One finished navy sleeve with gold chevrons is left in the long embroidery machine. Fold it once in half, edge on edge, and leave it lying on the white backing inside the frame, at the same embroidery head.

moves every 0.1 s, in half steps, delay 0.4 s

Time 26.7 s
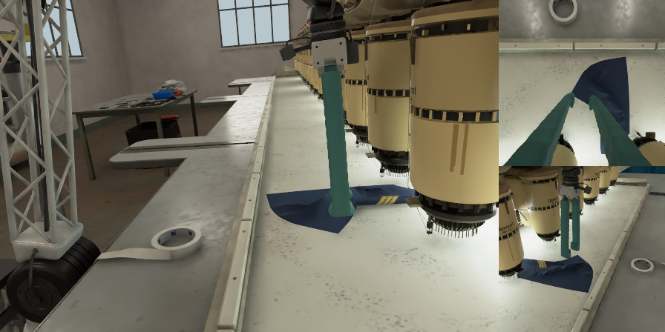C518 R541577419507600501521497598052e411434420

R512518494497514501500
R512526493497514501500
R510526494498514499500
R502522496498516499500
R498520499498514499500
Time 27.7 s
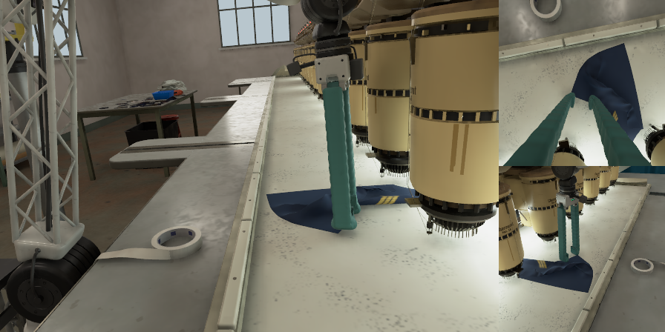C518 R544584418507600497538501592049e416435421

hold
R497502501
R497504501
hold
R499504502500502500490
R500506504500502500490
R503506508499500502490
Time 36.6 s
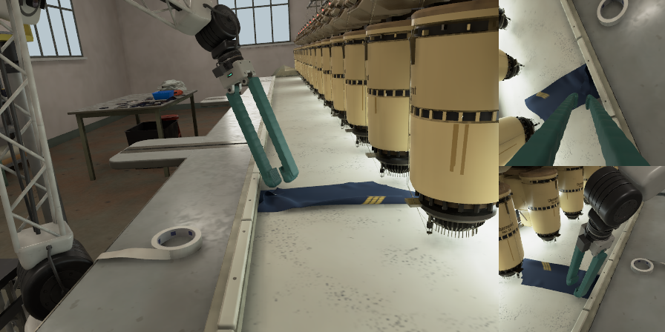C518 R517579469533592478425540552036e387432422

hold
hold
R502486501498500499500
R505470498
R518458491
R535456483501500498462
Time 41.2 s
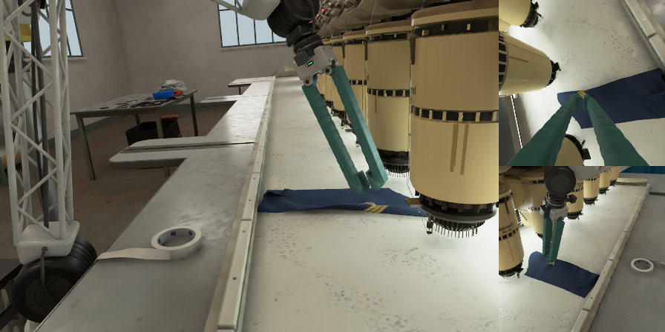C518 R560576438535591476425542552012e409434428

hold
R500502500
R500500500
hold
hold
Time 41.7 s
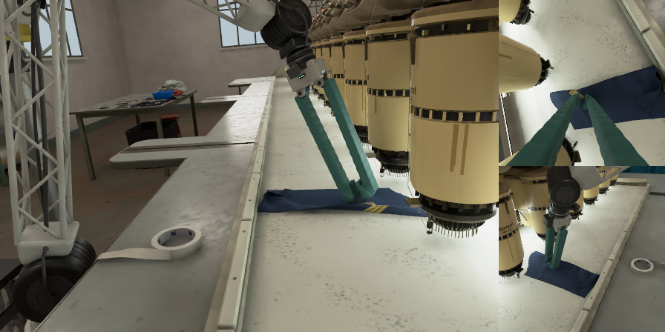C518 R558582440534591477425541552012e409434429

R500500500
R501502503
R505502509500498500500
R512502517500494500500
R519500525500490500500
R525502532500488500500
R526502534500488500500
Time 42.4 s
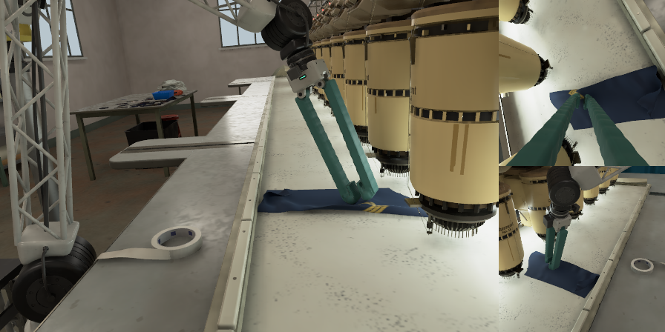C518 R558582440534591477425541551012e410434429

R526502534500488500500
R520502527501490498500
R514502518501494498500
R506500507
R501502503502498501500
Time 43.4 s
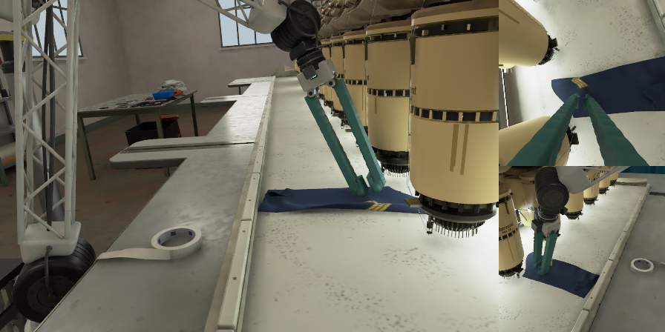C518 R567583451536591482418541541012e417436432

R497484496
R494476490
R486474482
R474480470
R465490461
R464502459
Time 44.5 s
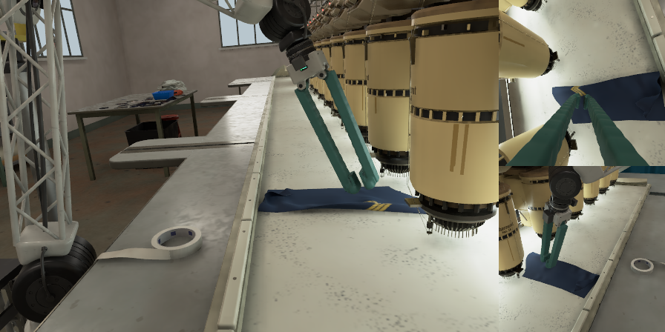C518 R557579441537591482419541541012e404434426

hold
hold
hold
hold
hold
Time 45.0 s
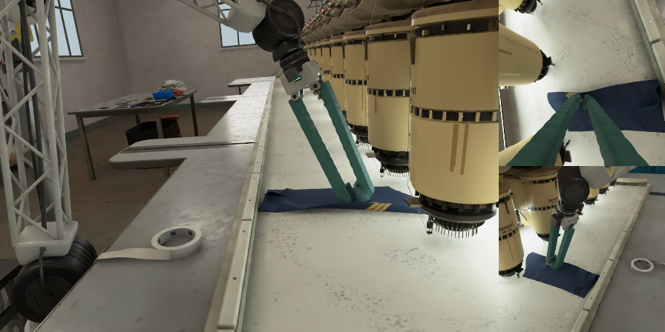C518 R556583439537591482418541541012e404434426

R503502504
R510502511
R519502520
R529502527
R531502532
R533504533
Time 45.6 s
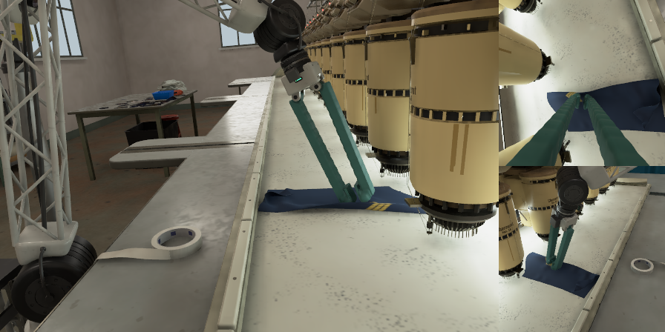C518 R557583440536591482418541541012e406434427

R530502530
R523502522
R515504514
hold
hold
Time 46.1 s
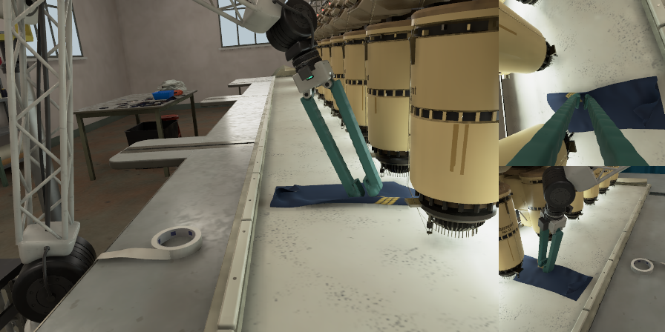C518 R565583448536591481418540541012e414435431

hold
R497490501500500500540
R493478501
R483466503504506502500
R471458506508514506500
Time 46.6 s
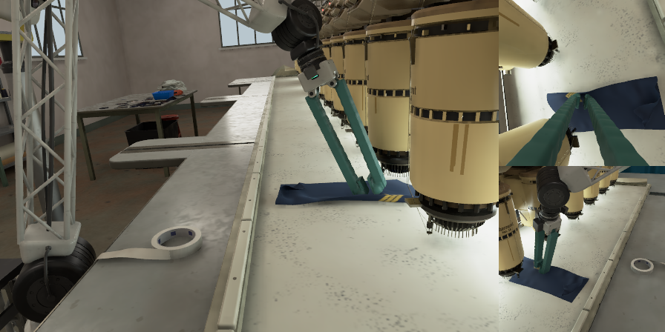C518 R566583449536591482418541541012e416436431

R451456510510518511500
R432460517512522517500
R416464522514524518500
R408474527514524518500
R401484531514522518500
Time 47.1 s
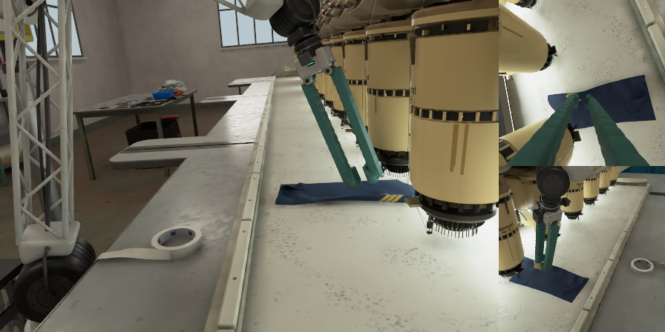C518 R560574451531594483421535550031e411435430

R400496530513524519500
R399508527515524520500
R404520525515524520500
R422534520514522518500
R444550515512518517500
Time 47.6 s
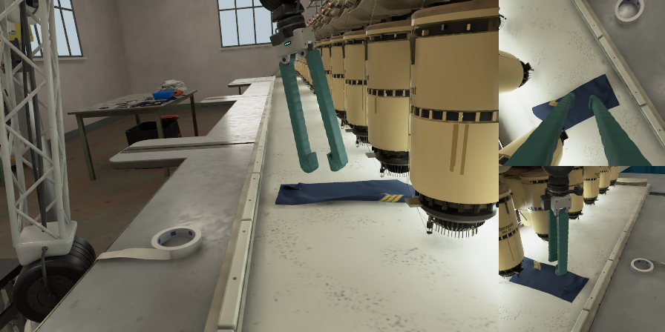C518 R535568458515598490430518569052e402433427

R469554510
R487548505
R496536500501500503500
R500522500
R500510500
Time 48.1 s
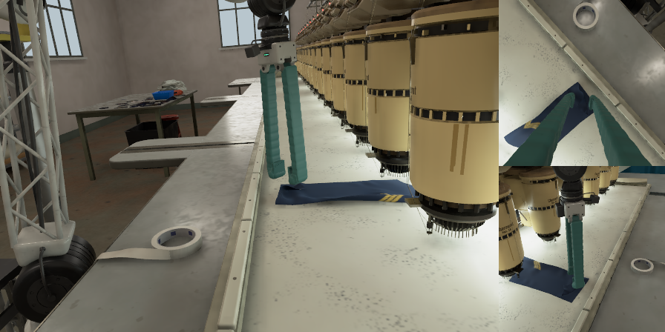C518 R517579463502600499442502581052e399433426

hold
hold
hold
R500500500500500500490
R499500502500500500480
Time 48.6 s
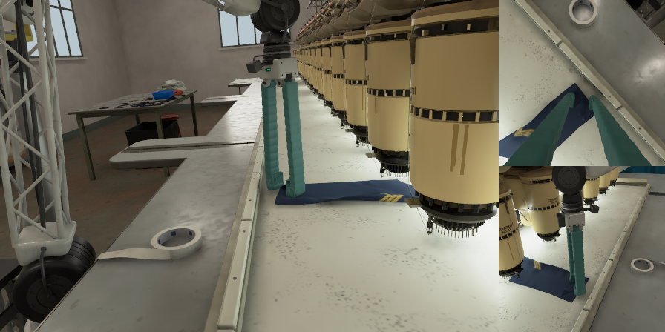C518 R517584464501600500442501581052e401433426

R496500503
R496500505500500500469
hold
R498500504500500500471
R498500504
R496500503500500500478
R496500503
hold
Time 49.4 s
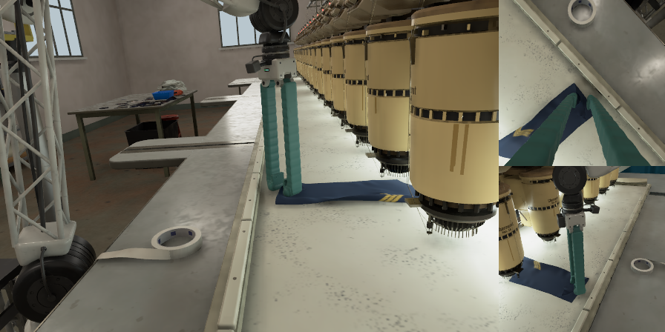C518 R516584464501600499442501581022e401433426

R499500502
hold
hold
hold
R500498500494494490500
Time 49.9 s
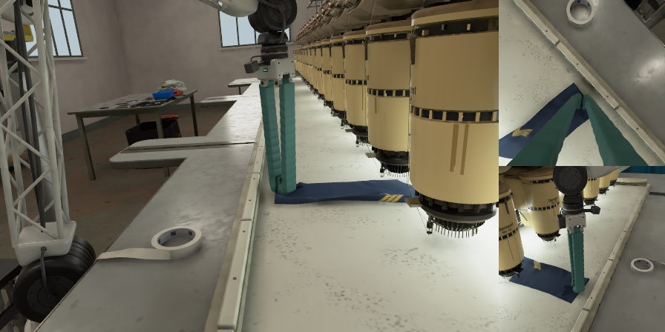C518 R515584465501600499442501581002e401433426

R500496500484486482500
R500494500481482475500
R500496500481482475500
R498492499483482476500
R499492497483482479500
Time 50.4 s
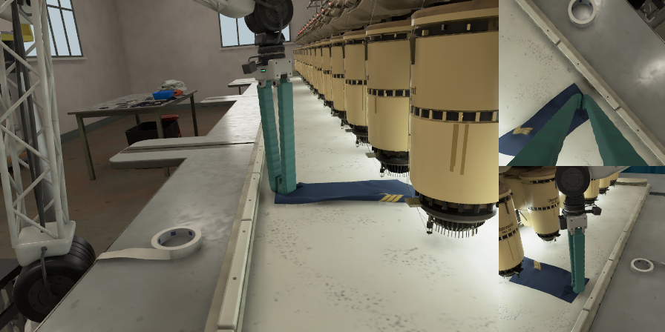C518 R515583465510599492437512577002e396433426

R497490496483482479500
R496492498482482478500
R495492497482484478500
R495496497483484479500
R495496497483482479500
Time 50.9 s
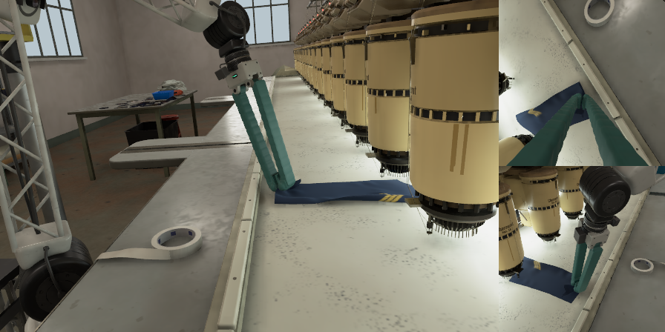C518 R515582465531593479431537563002e385432421

R495496497482482478500
R496498498481482480500
R500500500483484481500
R500498500490490489500
hold
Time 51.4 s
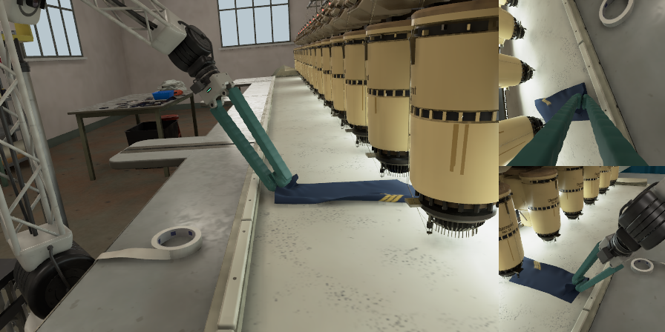C518 R513580464556577470435564540002e379433415

hold
hold
hold
hold
hold
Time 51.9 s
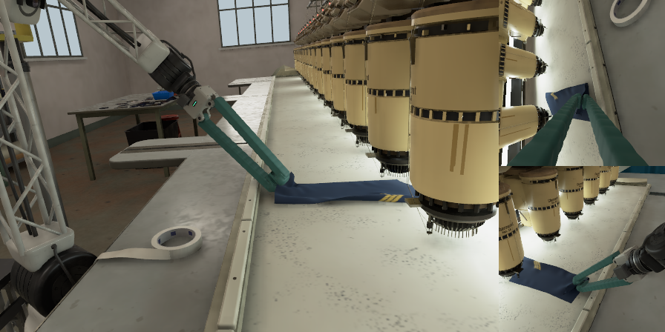C518 R513580464563571469437571532002e380433415

R499502502500488500500
R499502502500474500500
R497500501500468500500
R496500503502470501500
R496502503502470501500
R496502503500470500500
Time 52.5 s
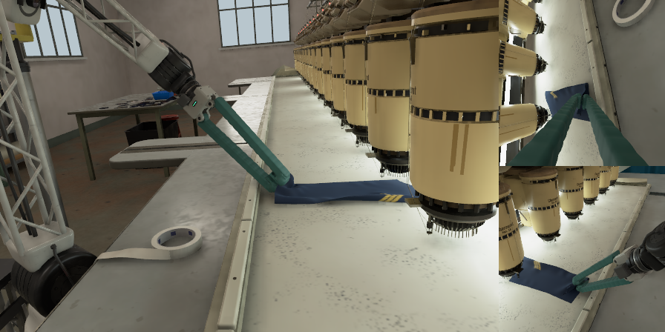C518 R513580465566571474434571526002e376433411

R496502503500470500500
R498500504500472500500
R497500501500482500500
hold
R500500500
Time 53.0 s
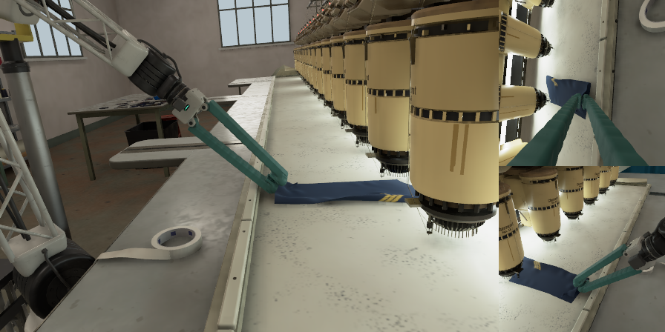C518 R513581466570571495429570505002e361436398

hold
hold
hold
hold
hold
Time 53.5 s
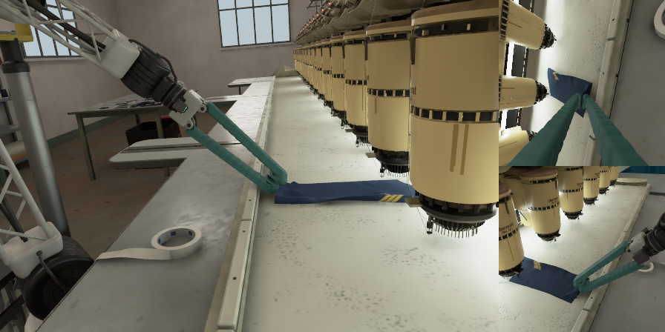C518 R513581466570571499429570501002e356437396

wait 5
R502496501500500500520
R506492501
R507490499
R506490501
R500488500
R493486501
R483480499
R479478499
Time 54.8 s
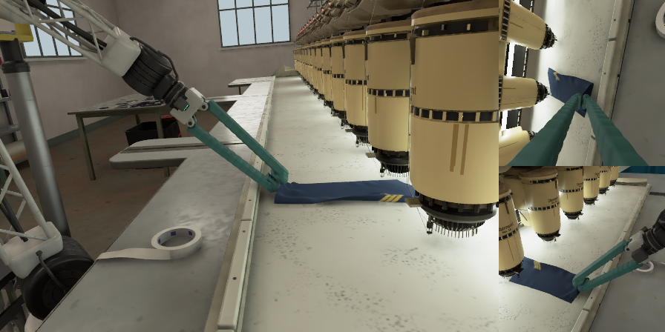C518 R514579466570571499429570501005e355437396

R476472500501504507500
R476466500501510516500
R473452501502514519500
R471440500502514519500
R474428499502512519500
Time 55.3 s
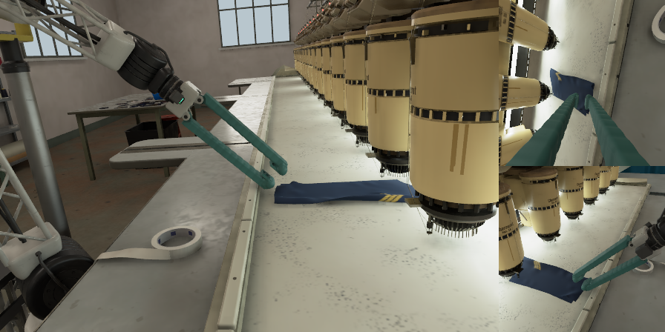C518 R510574465570571499429570501022e351438391

R482422500502512519500
R488424501500514518500
R494434499500514518500
R496448498500514518500
R496462498500514518500
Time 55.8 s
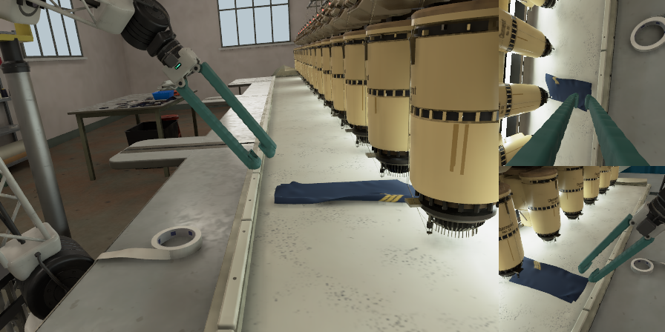C518 R502556466555583494418556513022e350439390

R500480500
hold
hold
hold
R501500498500500500500
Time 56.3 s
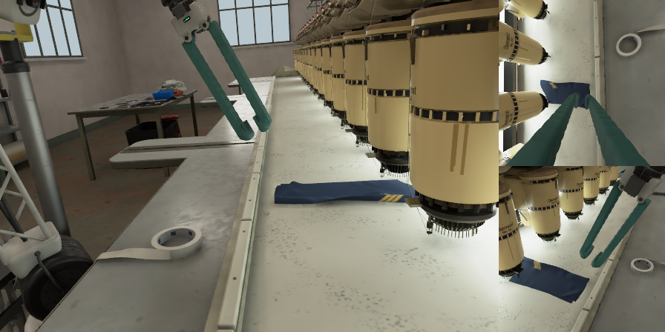C518 R501544466541591490412542523022e356436399

R500498500500500500540
R496488500500500500540
R488478501500500500540
R484468501500500500540
R482466500500500500540
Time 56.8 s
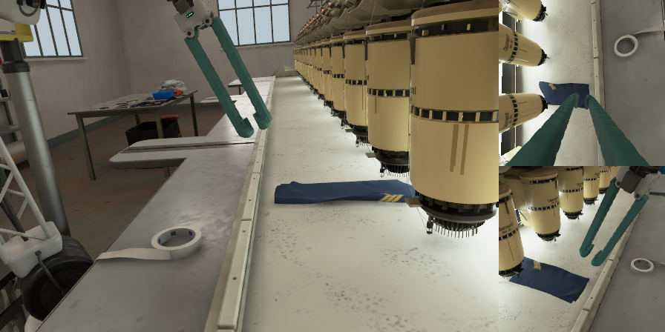C518 R501543466541591489412542523022e356436399

R484466501500500500540
R487472500500500500540
R493486501499500502533
hold
R500500500
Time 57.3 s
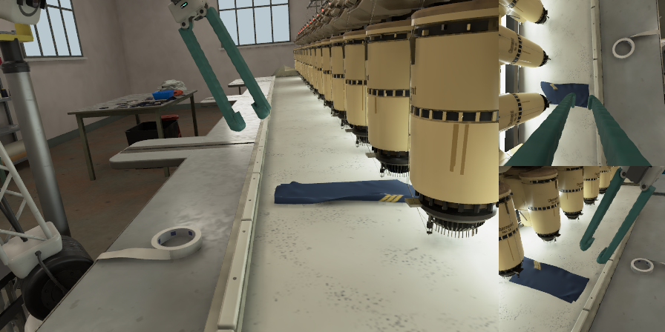C518 R497535466541590489412543523057e354437396

hold
hold
hold
hold
hold
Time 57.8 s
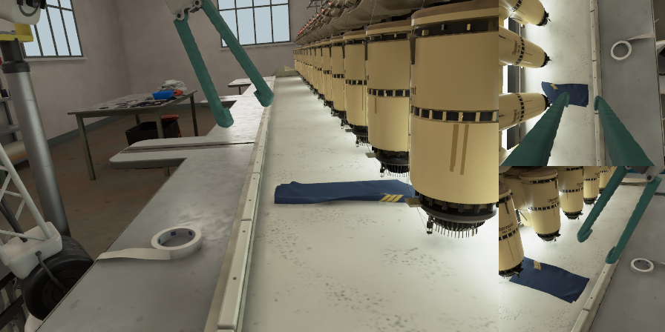C518 R496533466541591489412542522090e354437395

hold
hold
hold
hold
hold
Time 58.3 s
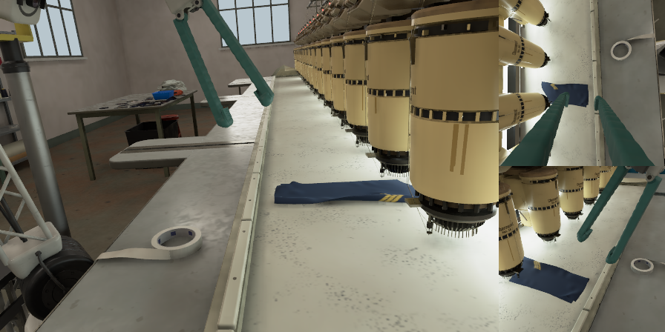C518 R496533466541591489412542522090e354437395

hold
hold
hold
hold
hold
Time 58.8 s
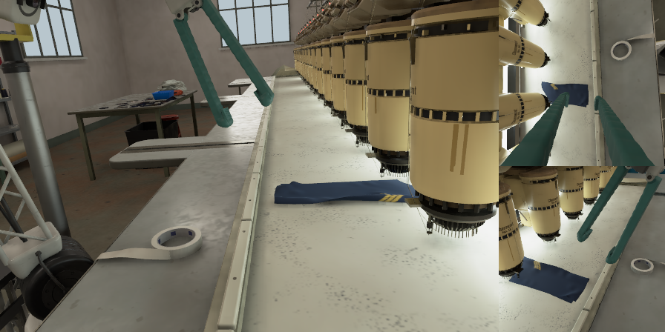C518 R496533466541591489412542522090e354437395

done
